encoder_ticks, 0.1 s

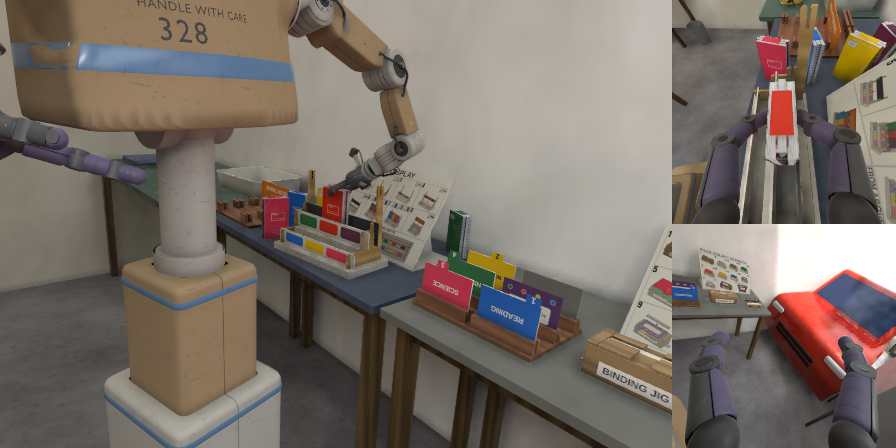R joints -47 30 42 139 -41 10 116, 305 -305 438, 81 55 -20, 58 -74 35, 126, tips 0 -74 146, 0 74 147. L joints 16 74 -93 62 -68 0 -15, -153 649 191, -81 9 -58, 12 99 -1, 24, tips 0 19 145, 0 -21 146. Torso joints 735. Base. Camera 712 -506 506, -57 77 -28, 79 61 5
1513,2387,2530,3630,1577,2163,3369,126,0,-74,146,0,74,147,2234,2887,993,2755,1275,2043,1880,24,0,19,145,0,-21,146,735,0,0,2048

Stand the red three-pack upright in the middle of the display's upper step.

1513,2387,2530,3630,1577,2164,3369,126,0,-74,146,0,74,147,2233,2874,991,2736,1278,2047,1875,9,0,-12,129,0,26,115,735,0,0,2048
